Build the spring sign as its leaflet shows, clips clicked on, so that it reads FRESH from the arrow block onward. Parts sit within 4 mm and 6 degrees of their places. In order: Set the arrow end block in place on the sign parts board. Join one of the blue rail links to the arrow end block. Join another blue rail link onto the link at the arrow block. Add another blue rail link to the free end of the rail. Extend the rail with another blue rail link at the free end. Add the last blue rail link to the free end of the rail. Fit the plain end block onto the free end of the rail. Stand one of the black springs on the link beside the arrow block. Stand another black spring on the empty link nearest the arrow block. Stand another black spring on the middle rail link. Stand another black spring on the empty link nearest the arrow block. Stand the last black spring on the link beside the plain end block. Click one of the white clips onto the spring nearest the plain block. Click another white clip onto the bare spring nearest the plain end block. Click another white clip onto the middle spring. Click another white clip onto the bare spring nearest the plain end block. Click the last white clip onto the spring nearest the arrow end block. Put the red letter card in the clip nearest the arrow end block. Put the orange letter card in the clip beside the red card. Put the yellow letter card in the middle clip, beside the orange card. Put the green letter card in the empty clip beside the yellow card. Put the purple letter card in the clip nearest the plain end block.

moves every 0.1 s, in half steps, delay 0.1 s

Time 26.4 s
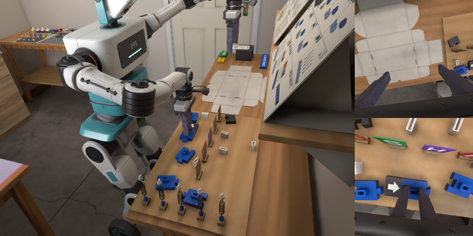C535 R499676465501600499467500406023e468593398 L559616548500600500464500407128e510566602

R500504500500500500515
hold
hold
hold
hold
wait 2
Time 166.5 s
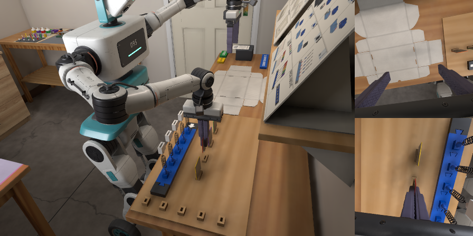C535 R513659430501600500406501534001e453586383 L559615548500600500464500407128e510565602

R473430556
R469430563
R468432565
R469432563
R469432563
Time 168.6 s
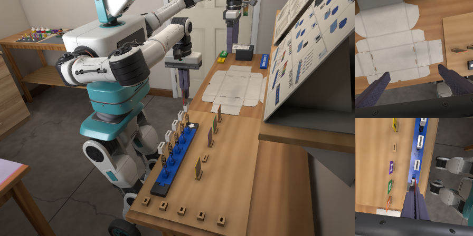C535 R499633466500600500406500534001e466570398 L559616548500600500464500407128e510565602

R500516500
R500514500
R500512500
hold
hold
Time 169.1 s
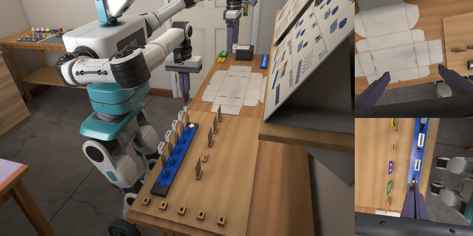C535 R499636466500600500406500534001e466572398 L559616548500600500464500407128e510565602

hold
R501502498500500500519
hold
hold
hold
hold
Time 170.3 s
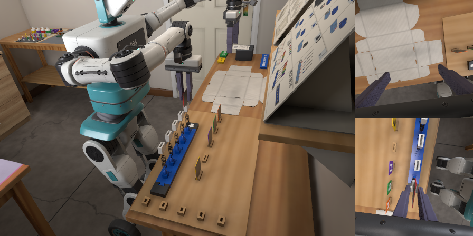C535 R499633465500600500406500534020e466570398 L559616548500600500464500407128e510565602

R512434511500500500506
R527444517
R541466525
R551498536
R562524541500498500500
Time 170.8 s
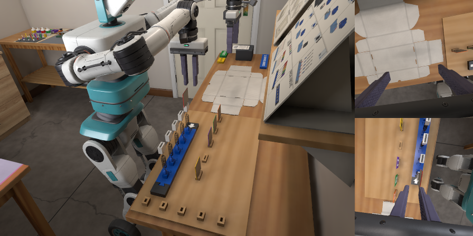C535 R508621472500600500406500534026e471565408 L559616548500600500464500407128e510565602

R567548544
R565562543
R564568541
R563570540
R560574540
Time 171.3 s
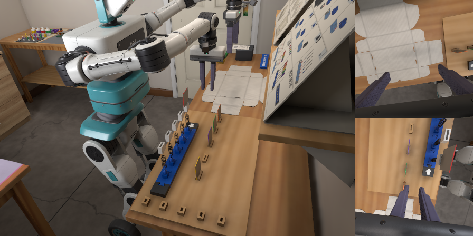C535 R526637483499600500406499534026e480574425 L559616548500600500464500407128e510565602

R555578537
R543582529
R532580520
R519562511
R509542505
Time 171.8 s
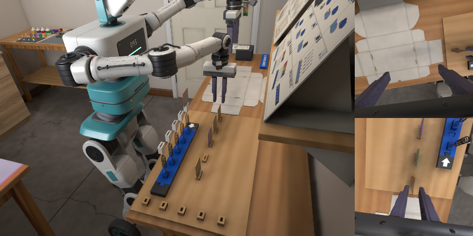C535 R536658491499600500406499534026e484585438 L559616548500600500464500407128e510565602

R504522500
hold
hold
hold
R500512500
R500528500
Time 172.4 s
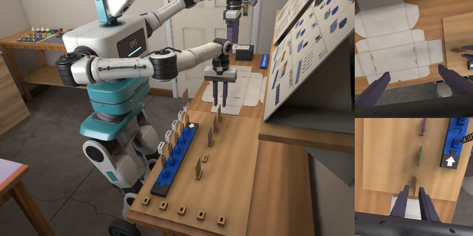C535 R537661491500600500406500534026e484587438 L559616548500600500464500407128e510565602

R500542500500498500500
R500548500
R499540502
R499528502
R500518500
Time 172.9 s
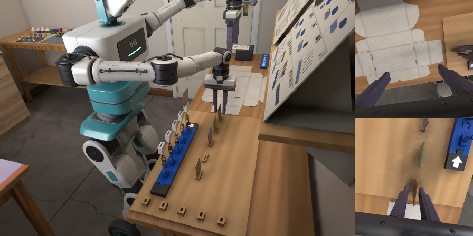C535 R537672491500600500406500533026e484593439 L559616548500600500464500407128e510565602

R500510500
hold
R500500500
R500500500500500500474
hold
hold
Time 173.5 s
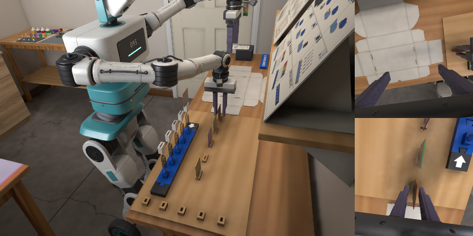C535 R537674491500600500406500533024e484594439 L559616548500600500464500407128e510565602

hold
hold
hold
R500482500
R498460499
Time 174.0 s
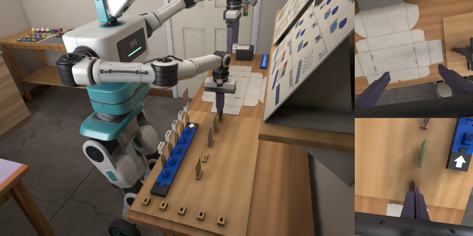C535 R537672491500600500405500533001e484593439 L559616548500600500464500407128e510565602

R497436496
R494416494
R482406483
R469408469
R456416455
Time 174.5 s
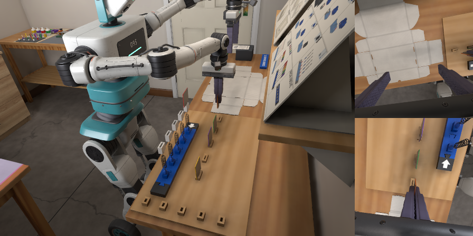C535 R533650487500600500406500533001e483580431 L559616548500600500464500407128e510565602

R447424447
R441432442
R438438438
R436444434
R431450434e452468430
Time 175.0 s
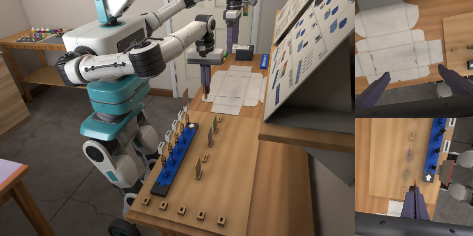C535 R517631471501600500406501533001e473570409 L559616548500600500464500407128e510565602

R431454431
R431458431
R429472430
R432488432
R446516445
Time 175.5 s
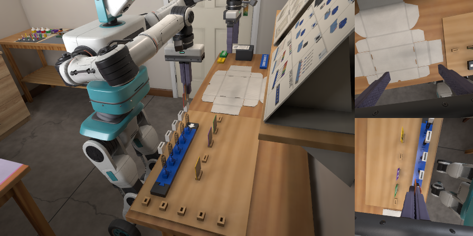C535 R498621451501600500406501533001e456566390 L559616548500600500464500407128e510565603

R460538461
R478546478
R491540491
R497524498
hold
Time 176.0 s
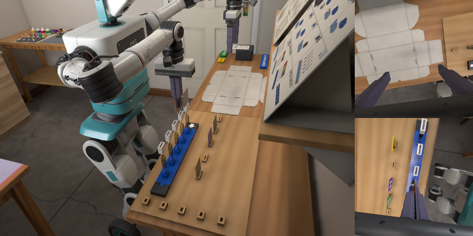C535 R492631446500600500406500533001e451572383 L559616548500600500464500407128e510565603

hold
hold
R506502510
R509504521
R508506523
R506506517
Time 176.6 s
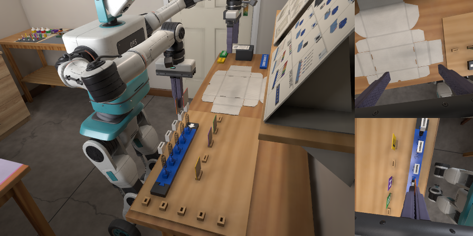C535 R493631449500600500406500533001e454572386 L559616548500600500464500407128e510565602

R502506508
R501508503
R500514500
R500516500
R500514500501502498500
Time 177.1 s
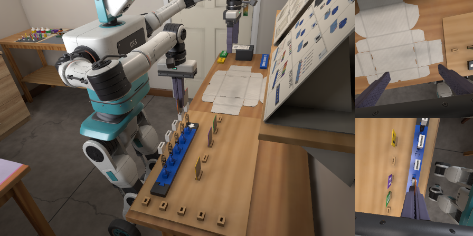C535 R494634450500600500406500533001e455573386 L559616548500600500464500407128e510565602

R500510500
R500506500500500500500
hold
hold
R500500500500500500519
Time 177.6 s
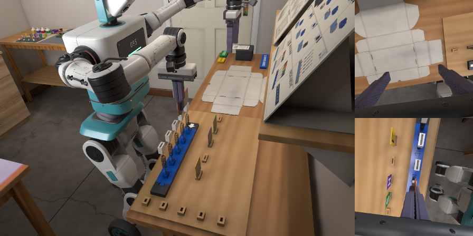C535 R494636450500600500406500533001e455574386 L559616548500600500464500407128e510565603

hold
hold
hold
hold
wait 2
R501484498
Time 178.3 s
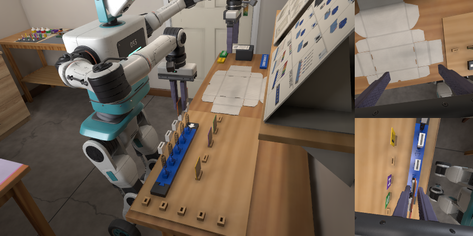C535 R494636451500600500406500533020e455574386 L559616548500600500464500407128e510565603

R501466498
R501446494e492468502
R504434484500500500506
R509444468
R513466452
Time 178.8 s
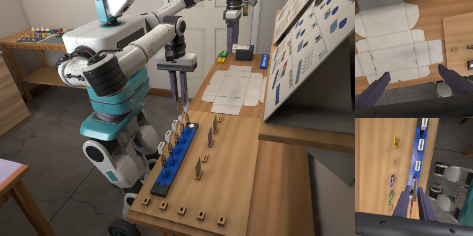C535 R495623448501600500406501533020e452567386 L559616548500600500464500407128e510565603

R518498435
R522526423
R522548423
R522560423
R521566425
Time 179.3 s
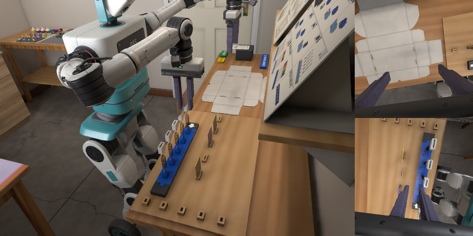C535 R500628429500600501406500533026e444575378 L559616548500600500464500407128e510565603

R520568427
R519572433
R518576439498500499500e484524491
R515578449e488524493
R512574463
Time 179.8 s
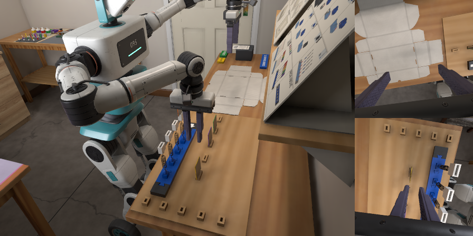C535 R505649410500600500406500533026e439584375 L559616548500600500464500407128e510566602

R506560478
R503542490
R501520498
R500506500
hold
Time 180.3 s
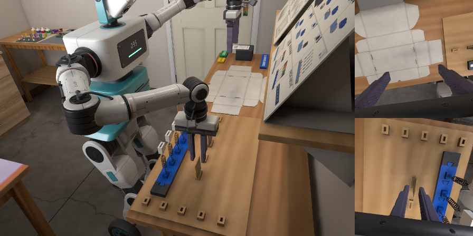C535 R507661406500600500406500533026e438588374 L559616548500600500464500407128e510565602

hold
R499512502
R499528502
R500542500
R500548500
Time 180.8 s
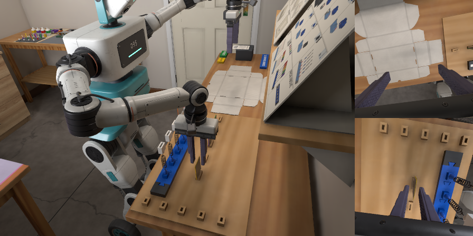C535 R507666406500600500406500533026e439590375 L559616548500600500464500407128e510565602

R500540500
R500528500
R502516501500500500500
R500510500
hold
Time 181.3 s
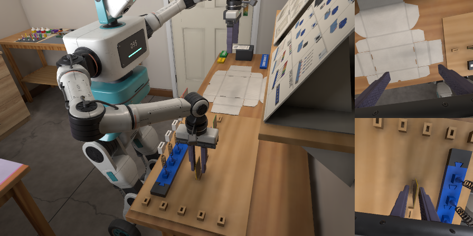C535 R507673406500600500406500533026e439593375 L559616548500600500464500407128e510565602

hold
R500500500500500500474
hold
hold
hold
hold
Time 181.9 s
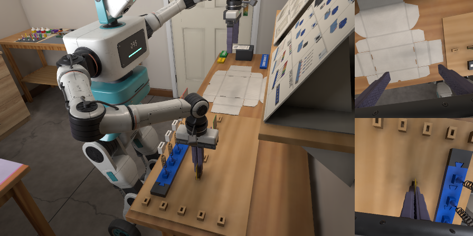C535 R507674406500600500406500533001e439593375 L559616548500600500464500407128e510565602

hold
R500482500
R500462500
R497442505
R491430511
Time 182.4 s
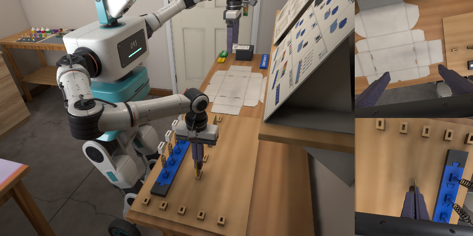C535 R506666406500600500406500533001e439590375 L559616548500600500464500407128e510565602

R478422527
R464418544
R457418552e491458500
R456418553e496458503
R456420553
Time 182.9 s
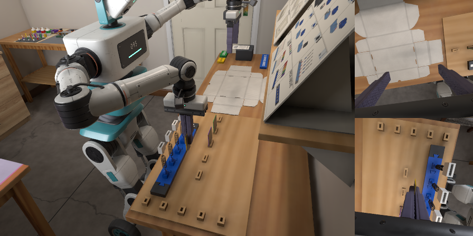C535 R497643418500600499406501533001e436580374 L559616548500600500464500407128e510566602

R456422553
R458438550
R465456542
R477486528
R488512516502498501500
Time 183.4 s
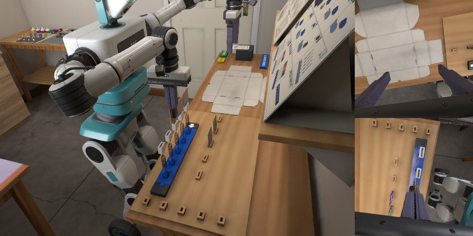C535 R487629429500600499406501533001e437574375 L559616548500600500464500407128e510566602

R496514507
hold
R500500500
hold
R501502503
R505504512499502502500
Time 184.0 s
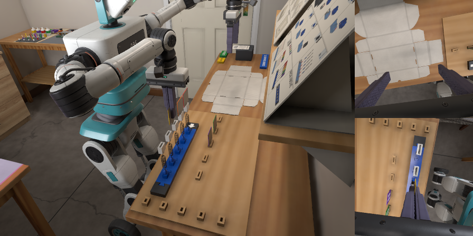C535 R486631431500600500405500533001e437575375 L559616548500600500464500407128e510566602

R507504520
R507504520500502500500
R506506515
R502508508
R501508503
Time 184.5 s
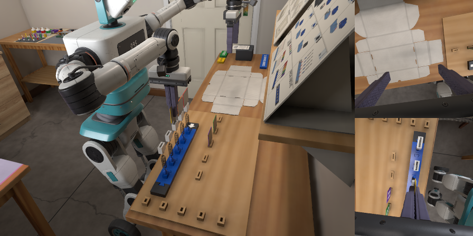C535 R488633435500600500406500534001e441575377 L559616548500600500464500407128e510566602

R500512500
R500516500
R500514500
R500510500
R500506500
